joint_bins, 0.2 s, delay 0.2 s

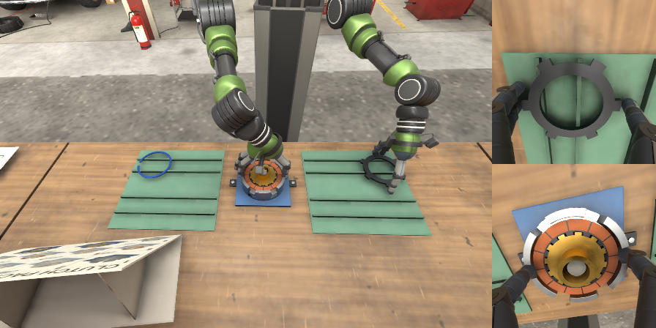R joints -21 11 74 40 -76 101, 492 13 48, -2 0 -100, 7 -100 0, 114, tips 0 -59 146, 12 63 147, -12 82 140. L joints 31 -15 97 22 -47 144, 388 368 17, 0 0 -100, 100 9 0, 126, tips 0 74 145, 12 -72 146, -12 -74 146. Torso joints 818. Base. Camera 885 67 588, -60 -16 -78, -21 98 -4

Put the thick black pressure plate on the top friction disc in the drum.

128 128 128 128 128 128 255 128 120 128 128 136 127 128 135 125 128 128 128 128 128 128 226 128 123 130 128 132 130 128 136 130 128 128 128 128
